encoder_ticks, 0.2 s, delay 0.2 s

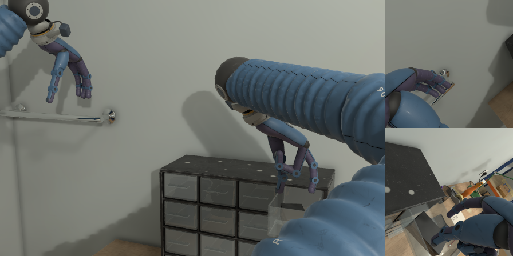R joints 123 41 -107 89 78 -105 105, 804 -316 315, -2 4 -100, 42 -90 -4, 11, tips 24 43 144, 23 107 142, 6 31 67, -9 29 62. L joints 100 31 -52 79 60 -104 35, 845 234 475, 0 0 -100, -100 0 0, 116, tips 15 27 139, 23 -111 142, 6 -111 142, -11 -111 137. Torso joints 337. Camera -6 -479 582, 90 39 -18, 40 -92 -1
3444,2512,836,3065,2941,857,3247,11,24,43,144,23,107,142,6,31,67,-9,29,62,3187,2405,1455,2944,2732,868,2448,116,15,27,139,23,-111,142,6,-111,142,-11,-111,137,337

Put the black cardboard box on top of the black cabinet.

3432,2517,836,3072,2933,864,3254,11,24,43,144,23,107,142,6,31,67,-9,29,62,3187,2405,1455,2944,2732,868,2448,116,15,27,139,23,-111,142,6,-111,142,-11,-111,137,337
